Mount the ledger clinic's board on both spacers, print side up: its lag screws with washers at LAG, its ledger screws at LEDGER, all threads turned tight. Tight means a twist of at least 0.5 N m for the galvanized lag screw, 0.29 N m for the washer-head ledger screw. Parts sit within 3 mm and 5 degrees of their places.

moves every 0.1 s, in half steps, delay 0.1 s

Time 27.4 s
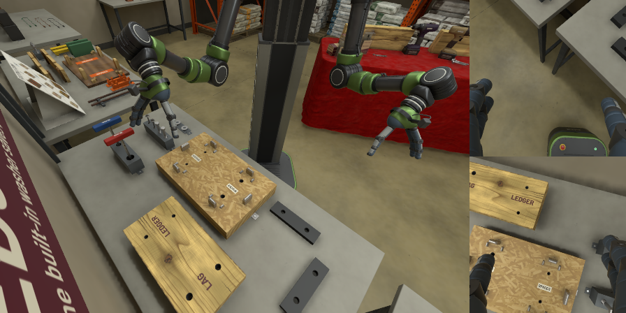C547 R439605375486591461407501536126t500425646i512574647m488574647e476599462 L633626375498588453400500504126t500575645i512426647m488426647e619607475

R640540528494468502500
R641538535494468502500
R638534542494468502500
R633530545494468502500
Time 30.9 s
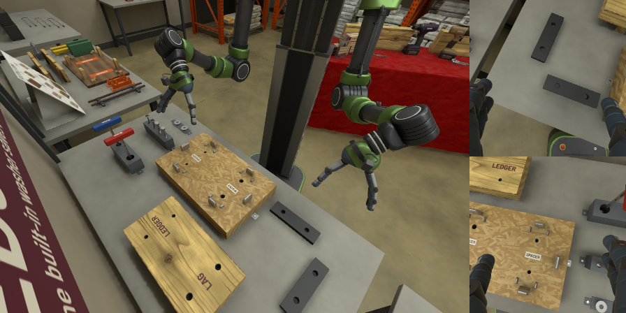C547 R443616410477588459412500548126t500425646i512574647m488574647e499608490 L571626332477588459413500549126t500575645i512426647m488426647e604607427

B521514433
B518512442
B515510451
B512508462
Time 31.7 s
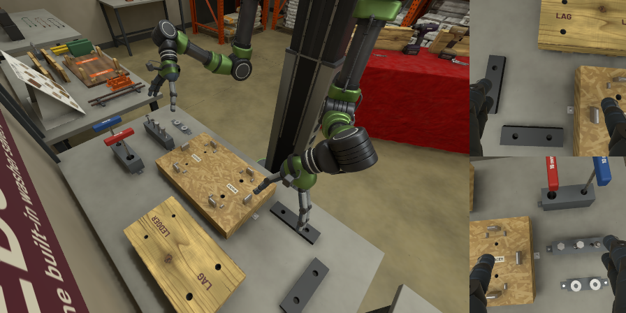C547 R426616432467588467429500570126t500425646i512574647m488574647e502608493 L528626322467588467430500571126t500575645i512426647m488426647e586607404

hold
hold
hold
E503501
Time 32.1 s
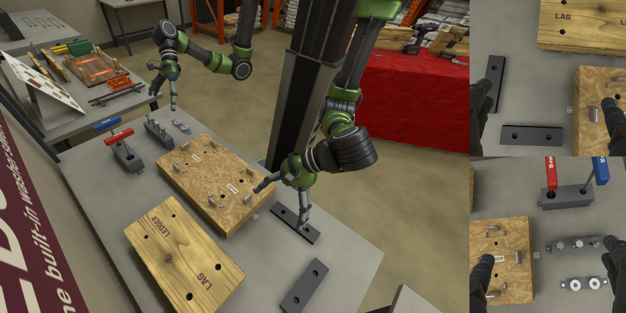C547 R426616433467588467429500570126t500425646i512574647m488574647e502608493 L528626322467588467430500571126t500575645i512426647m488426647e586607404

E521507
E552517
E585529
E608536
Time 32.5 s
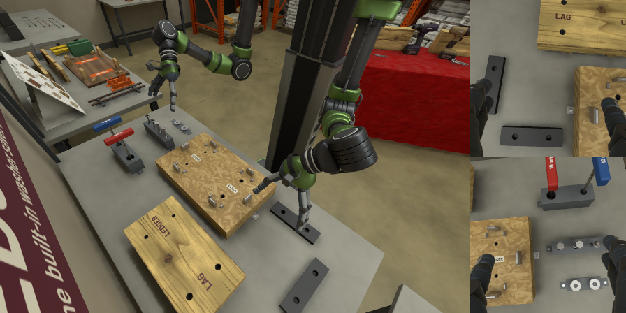C547 R426616433467588467429500570126t500425646i512574647m488574647e502608493 L528626322467588467430500571126t500575645i512426647m488426647e586607404

E611538
E594532
E561521
hold
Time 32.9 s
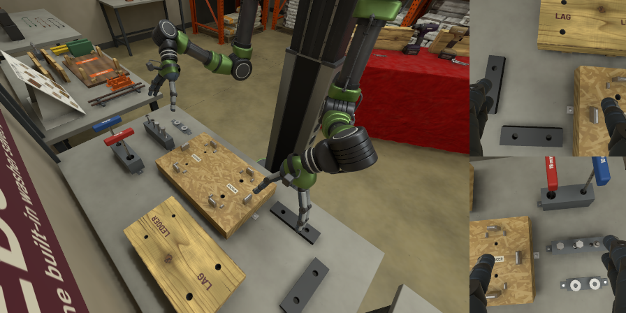C547 R426616433467588467429500570126t500425646i512574647m488574647e502608493 L528626322467588467430500571126t500575645i512426647m488426647e586607404

hold
hold
hold
hold
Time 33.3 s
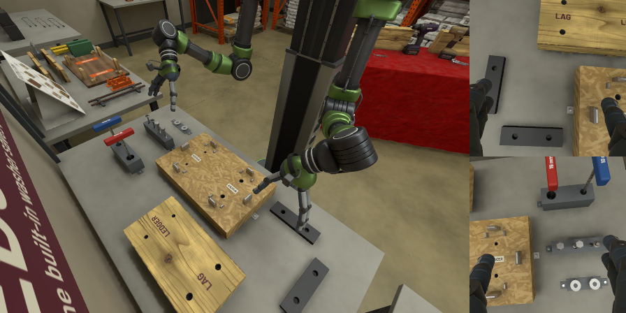C547 R426616433467588467429500570126t500425646i512574647m488574647e502608493 L528626322467588467430500571126t500575645i512426647m488426647e586607404

hold
L511508489501500499500t500496500i500504500m500504500
L523522475504500496500t500488500i500512500m500512500
L537540452507500493500t500488500i500512500m500512500
L549556433510500490500t500489500i500511500m500511500
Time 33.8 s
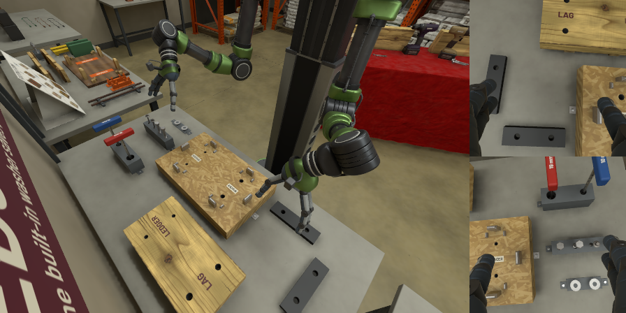C547 R426616433467588467429500570126t500425646i512574647m488574647e502608493 L529628320467589468430500571117t500568646i512434647m488434647e586607403

L556566417511500489500t500489500i500511500m500511500
L562572409511500486500t500489500i500511500m500511500
L565576406511500486500t500489500i500511500m500511500
L566576405511500486500t500489500i500511500m500511500
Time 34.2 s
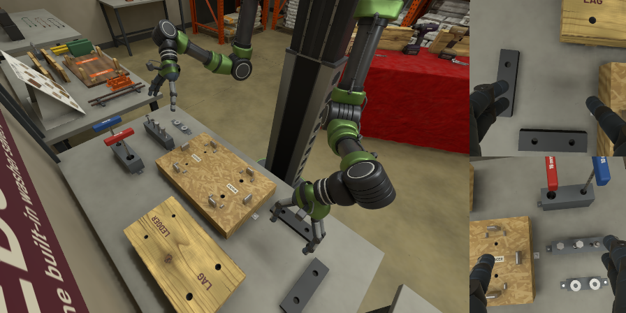C547 R426616433467588467429500570126t500425646i512574647m488574647e502608493 L538638307473593474430500571090t500554646i512447647m488447647e585604394

L566576405513500487500t500500499i500500499m500500499
L563576407511500486500t500488500i500509500m500509500
L557580419510500487500t500497500i500503500m500503500
L546582435507500490500t500495500i500505500m500505500
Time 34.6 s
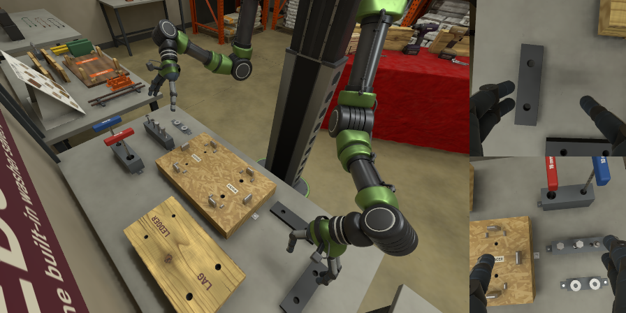C547 R426616433467588467429500570126t500425646i512574647m488574647e502608493 L548650292479596480430500571074t500545646i512455647m488455647e585598378

L532574458504500493500t500486498i500511499m500511499
L517560480t500471494i500523497m500523497
L507538496t500502500i500499500m500499500
hold
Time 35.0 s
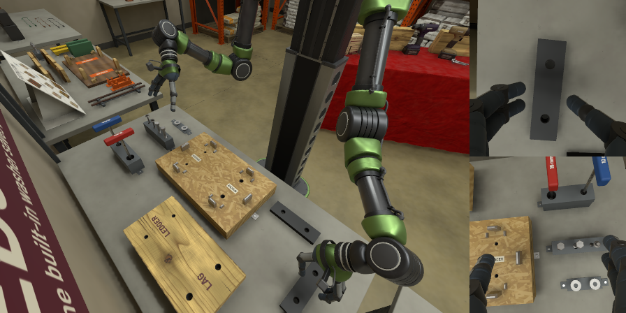C547 R426616432467588467429500570126t500425646i512574647m488574647e502608493 L552662285483597483430500571039t500526643i512470645m488470645e585591367

L501506501500500500500
hold
Li500498500m500498500
hold
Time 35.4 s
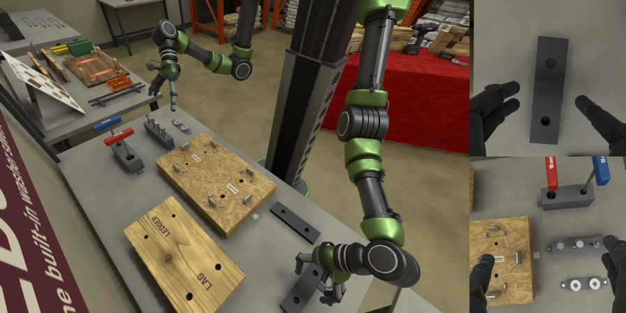C547 R426616433467588467429500570126t500425646i512574647m488574647e502608493 L553664285483597483430500571067t500543645i512458647m488458647e585591366

L500500503
L500516506
L500534506
L500552506
L500562503
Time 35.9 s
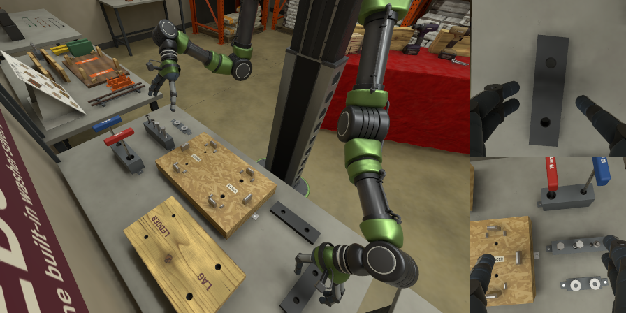C547 R426616433467588467429500570126t500425646i512574647m488574647e502608493 L553666286483597483430500572068t500543645i512458647m488458647e585590366

L500560503
L500550503
L501532504
hold
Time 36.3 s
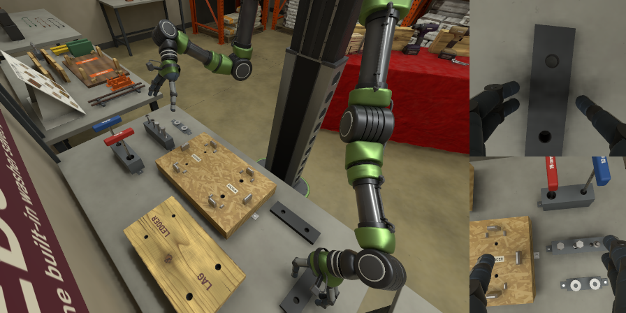C547 R426616432467588467429500570126t500425646i512574647m488574647e502608493 L552675286483597483430500571068t500543645i512458647m488458647e585587362

hold
hold
hold
hold
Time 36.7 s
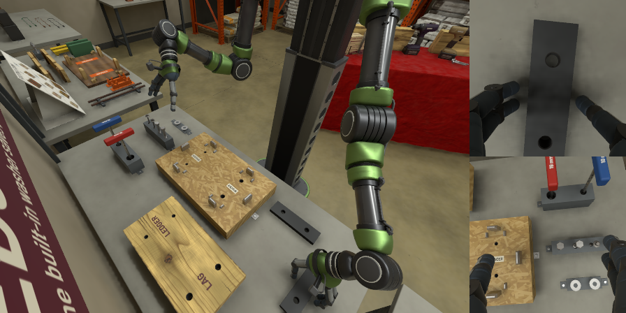C547 R426616433467588467429500570126t500425646i512574647m488574647e502608493 L552677286483597483430500572068t500543645i512458647m488458646e584586361

Lt500492500i500508500m500508500
Lt500488500i500512500m500512500
Lt500488500i500512500
Lt500495500i500505500m500511500
Lt500502500i500505500m500505500
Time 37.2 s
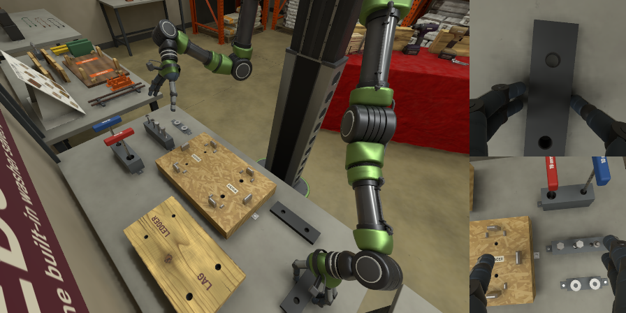C547 R426616433467588467429500570126t500425646i512574647m488574647e502608493 L553677285483597483430501572050t500533646i512467647m488464646e584586361

Li500500499m500505500
Lm500505500
Li500499500
Lt500499500m500500501
Lt500494499i500504500m500503500
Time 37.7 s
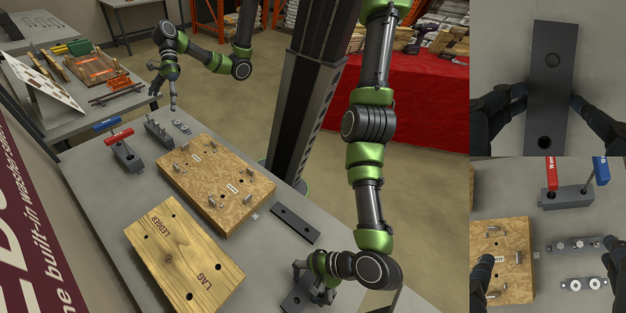C547 R426616433467588467429500570126t500425646i512574647m488574647e502608493 L553677285483597483430501572050t500535646i512468647m488468646e584586361

Lt500489498i500509499m500507499
Lt500486497i500511498m500510498
L500492506m500511498
L499472507t500488497i500512498m500512498
L490448521501500501500
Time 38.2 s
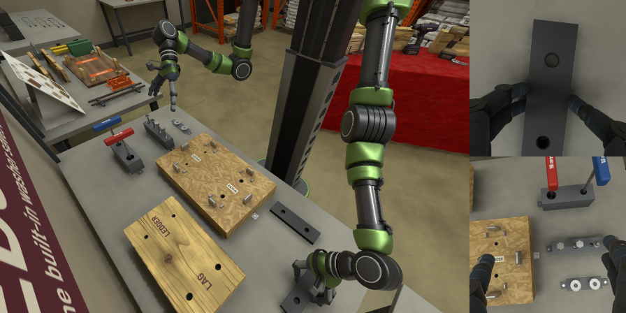C547 R426616432467588467429500570126t500425646i512574647m488574647e502608493 L553677286483597483430500572045t500531645i512469647m488469646e584586361

L476422541m500511498
L458410572
L442408593
L431412607500498500500
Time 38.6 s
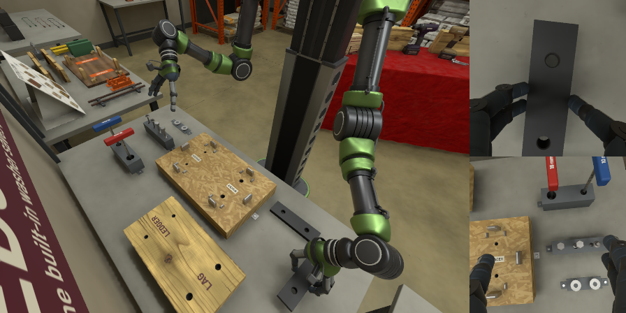C547 R426616432467588467429500570126t500425646i512574647m488574647e502608493 L549666292483597483430500571045t500532645i512470647m488470646e584593370

L425420612
L420432615
L415446619
L410464619
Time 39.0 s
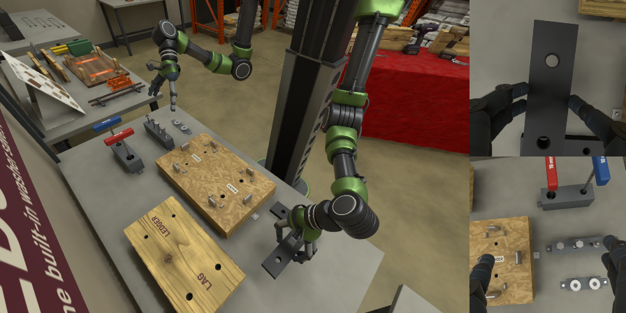C547 R426616433467588467429500570126t500425646i512574647m488574647e502608493 L537654308483597483429500571045t500532645i512470647m488470646e583602387

L405478621
L403490621
L403496621
L403498621
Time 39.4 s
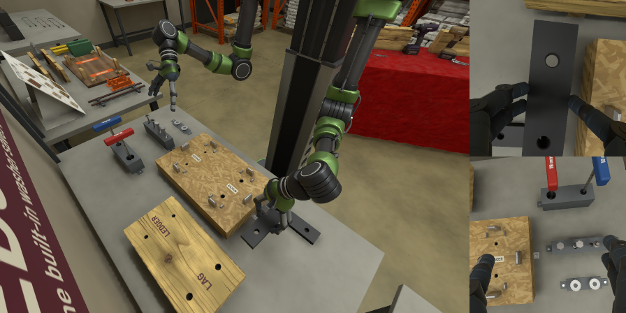C547 R426616433467588467429500570126t500425646i512574647m488574647e502608493 L522651326483597483429500571045t500532645i512470647m488470646e582605399

L401498619
L401498619
L400498621501498501500
L403498621
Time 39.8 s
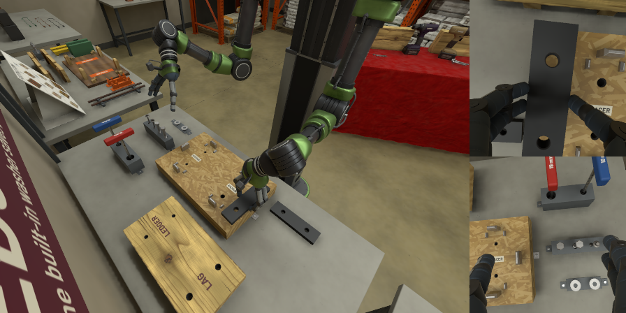C547 R426616433467588467429500570126t500425646i512574647m488574647e502608493 L507651344484597483429500571045t500532645i512470647m488470646e582607408

L403500621
L403500621
L401498619
L401498619
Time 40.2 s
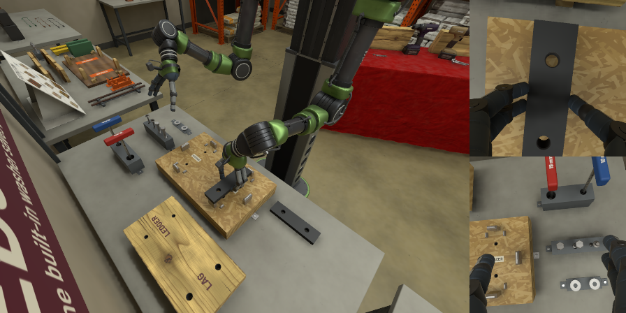C547 R426616433467588467429500570126t500425646i512574647m488574647e502608493 L492651363484597483429500570045t500532645i512470647m488470646e581607412

L401498619
L403498621
L403498621
L404498619
